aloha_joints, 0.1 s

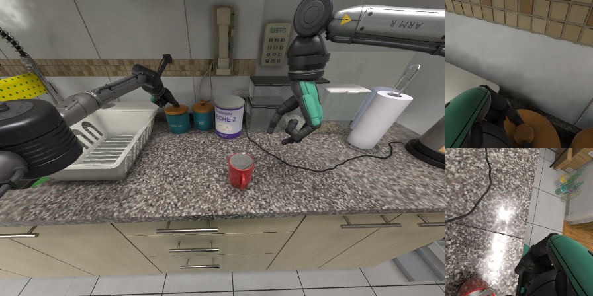R joints 130 45 -104 102 -64 104 -11, 449 -153 1101, 13 46 -88, -38 -79 -48, 18, tips 15 24 124, 15 70 125, 7 44 74, -10 40 66, -21 39 59. L joints 100 18 -93 33 74 -49 81, 811 201 1033, 37 -46 -81, -70 -71 8, 10, tips 16 -30 124, 17 -64 125, 7 -45 62, -10 -43 56, -22 -42 51. Torso joints 246. Camera 143 -2 1310, 78 -2 -63, -3 -100 0
[1.753, 0.307, -1.625, 0.573, 1.297, -0.853, 1.415, 0.11, 0.016, -0.030, 0.124, 0.017, -0.064, 0.125, 0.007, -0.045, 0.062, -0.010, -0.043, 0.056, -0.022, -0.042, 0.051, 2.262, 0.782, -1.808, 1.775, -1.111, 1.819, -0.198, 0.18, 0.015, 0.024, 0.124, 0.015, 0.070, 0.125, 0.007, 0.044, 0.074, -0.010, 0.040, 0.066, -0.021, 0.039, 0.059, 0.246]

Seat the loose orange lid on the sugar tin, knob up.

[1.750, 0.307, -1.631, 0.579, 1.289, -0.847, 1.424, 0.00, 0.017, -0.050, 0.117, 0.019, -0.044, 0.118, 0.007, -0.045, 0.063, -0.010, -0.043, 0.056, -0.021, -0.041, 0.051, 2.262, 0.781, -1.808, 1.774, -1.111, 1.819, -0.199, 0.19, 0.015, 0.024, 0.124, 0.015, 0.070, 0.125, 0.007, 0.043, 0.074, -0.010, 0.040, 0.066, -0.021, 0.039, 0.059, 0.246]
